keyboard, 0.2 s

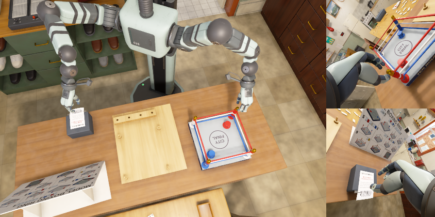R -437 944 425, 1 100 0, -38 0 -92, 19, tips 13 17 105, 13 61 105, 5 36 62, -8 34 55. L 366 967 437, -3 100 -6, -10 6 99, 26, tips 12 -20 104, 20 -59 105, 5 -59 105, -9 -34 53. Base. Camera 1137, -1 92 40, 100 1 0

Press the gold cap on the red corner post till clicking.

R> x1 L> a1 r5 w2 k3 e2 l2 ring 0 0 1
